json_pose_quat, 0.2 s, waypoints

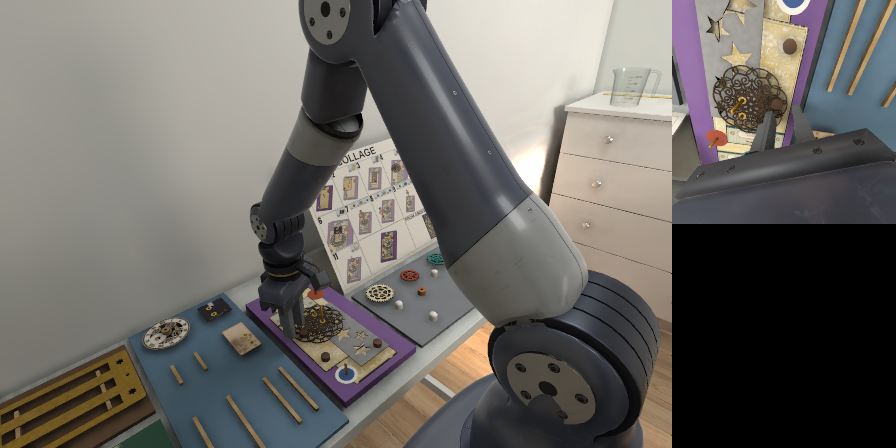R 479 53 49, 0 0 -100, -46 89 0, 26. Base. Camera -15 310 537, 71 -54 -46, -63 -77 -7
{"arm": {"position": [0.479, 0.053, 0.049], "rotation": [0.001, -0.238, 0.971, -0.001], "gripper": 0.026}, "base": [0.000, 0.000, 0.000]}

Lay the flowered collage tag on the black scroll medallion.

{"arm": {"position": [0.548, 0.126, 0.054], "rotation": [0.000, -0.016, 1.000, 0.003]}}
